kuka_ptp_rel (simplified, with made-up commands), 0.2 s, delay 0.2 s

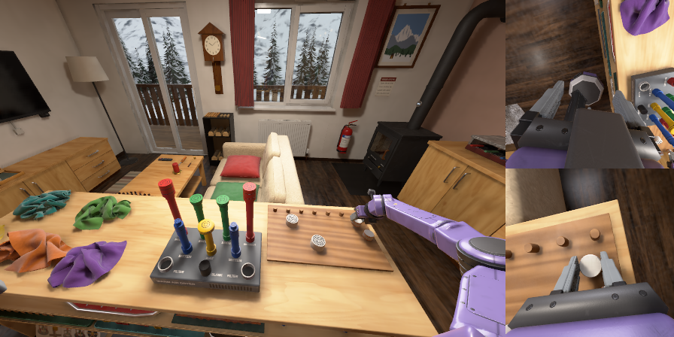R joints 94 73 55 60 93 43 -5, 549 -670 52, 42 -17 -89, -37 -93 0, 40. L joints 166 93 41 110 -12 -160 137, 381 464 331, 0 0 -100, 72 -69 0, 94. Torso joints 771. Base. Camera 137 -23 708, 81 -22 -54, -26 -97 0

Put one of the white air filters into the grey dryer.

R: PTP_REL {A1 4.86, A2 4.88, A3 -0.81, A4 12.32, A5 -11.92, A6 4.06, A7 8.18}
R: GRIP(37.0)
L: PTP_REL {A1 0.04, A2 -0.07, A3 -0.10, A4 -0.04, A5 -0.16, A6 0.20, A7 -0.19}
